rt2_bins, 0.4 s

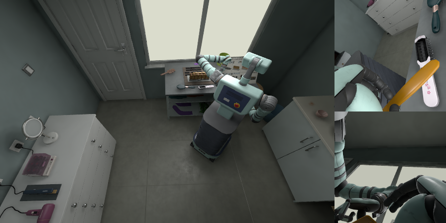R 337 132 908, -6 99 -8, 14 9 99, 30, tips 13 18 105, 18 61 105, 4 61 105. L 319 290 892, -2 -6 -100, 100 7 -2, 4, tips 14 -26 91, 15 -48 91, 6 -38 53. Base. Camera -944 -110 1996, 40 40 -82, 66 -75 -4

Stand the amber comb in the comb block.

0 126 156 127 126 132 128 160 128 128 128 128 128 128 128 128 128 128 128 128 128 128 128 254 128 128 128 128 128 128 128 128 128 128 128 128
